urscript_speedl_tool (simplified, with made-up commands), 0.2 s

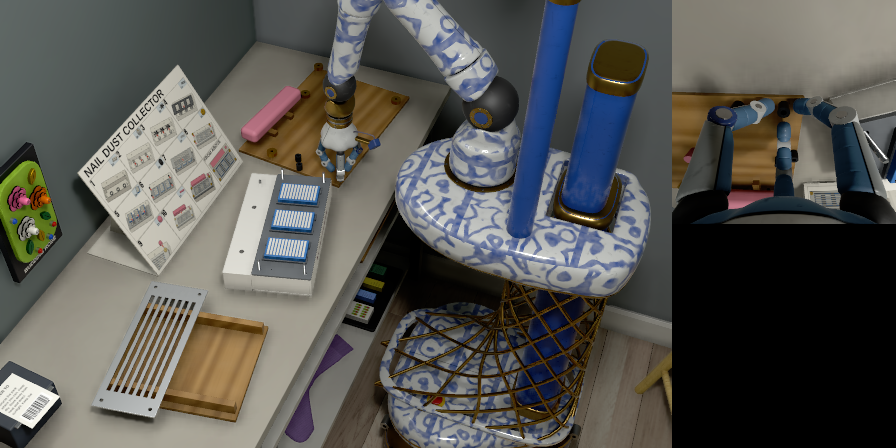R -8 1427 1607, -1 100 1, -84 0 -54, 26, tips 0 -21 147, 18 10 146, -18 10 146. Base. Camera 1462, -1 71 71, 100 1 0

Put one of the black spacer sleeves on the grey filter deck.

speedl(in_tool([-0.001, 0.002, 0.023, 0.00, 0.00, 0.00]), a=5)
rq_move(208)
set_thumb([0.000, 0.000, 0.000])
set_index([0.000, 0.000, 0.000])
set_middle([0.000, 0.000, 0.000])
set_base([0.000, 0.000, 0.00])
